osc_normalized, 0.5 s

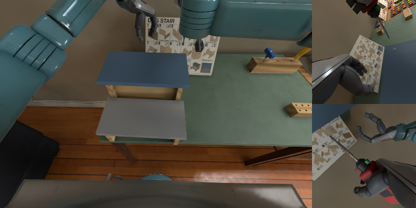R 627 -129 1238, 74 -67 -5, 67 74 -2, 0, tips 18 23 126, 20 41 105, 5 34 93. L 655 48 1096, 0 0 -100, -70 72 0, 40, tips 15 -19 124, 21 -74 125, 4 -75 125. Base. Camera 132 1 1372, 56 1 -83, 2 -100 0

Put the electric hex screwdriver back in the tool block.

[0.000, 0.000, 0.000, 0.000, 0.000, 0.000, 1.00, 0.000, 0.000, 0.000, 0.000, 0.000, 0.000, 0.000, 0.000, 0.000, 0.000, 0.000, 0.000, 0.000, 0.000, 0.000, 0.16, 0.000, 0.000, 0.000, 0.000, 0.000, 0.000, 0.000, 0.000, 0.000, 0.097, -0.199, -0.001]
